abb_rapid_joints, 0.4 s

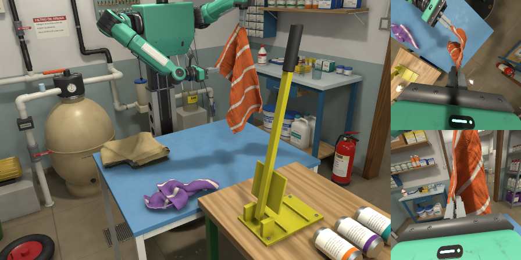R joints 100 27 -135 90 -122 -49 32, 626 13 1232, 6 100 0, 100 -6 -2, 4. L joints 111 14 -95 54 111 -104 -112, 716 97 1439, -7 -3 -100, -45 89 0, 3. Torso joints 866. Base. Camera 1904 -784 1586, -81 42 -41, 48 88 -5
T_ROB_R: MoveAbsJ [99.5,26.8,-135.2,89.9,-122.1,-49.1,32.2], vmax, fine, tool0;
T_ROB_R: g_MoveTo 4.4;
T_ROB_L: MoveAbsJ [111.3,13.8,-95.2,53.8,110.7,-103.7,-111.5], vmax, fine, tool0;
T_ROB_L: g_MoveTo 2.9;
Set_torso [866.4];
Set_base [0.0,0.0,0.0];

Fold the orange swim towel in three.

T_ROB_R: MoveAbsJ [101.7,35.3,-132.2,101.4,-112.5,-33.0,20.9], vmax, fine, tool0;
T_ROB_R: g_MoveTo 6.6;
T_ROB_L: MoveAbsJ [111.2,15.7,-96.7,55.9,113.0,-101.9,-102.7], vmax, fine, tool0;
T_ROB_L: g_MoveTo 0.0;
Set_base [0.1,0.0,0.0];
